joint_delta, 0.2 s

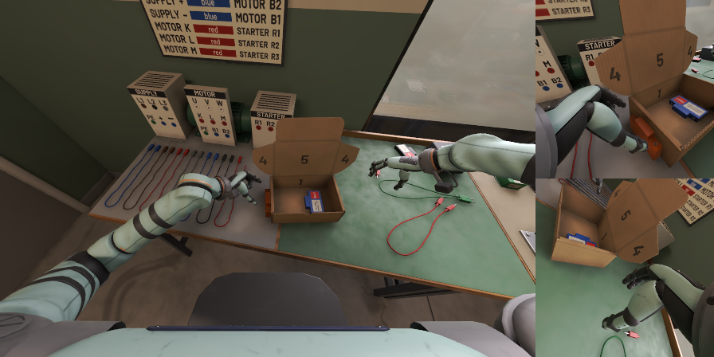R joints 67 96 -88 107 130 -33 -33, 431 -368 979, 0 0 -100, 70 72 0, 66, tips 13 0 104, 18 79 106, 3 78 105. L joints 24 37 -38 124 51 -69 86, 404 35 958, -6 -63 -77, -99 12 -2, 46, tips 13 1 105, 13 -79 107, 5 -37 62. Torso joints 314. Base. Head 0 50. Camera 99 -1 1435, 59 0 -80, 0 -100 0

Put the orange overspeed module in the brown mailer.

R500499500499500499501501t500500500i500500500m500500500 L436467523509418518553499t500498500i500498498m500500501 B500500500
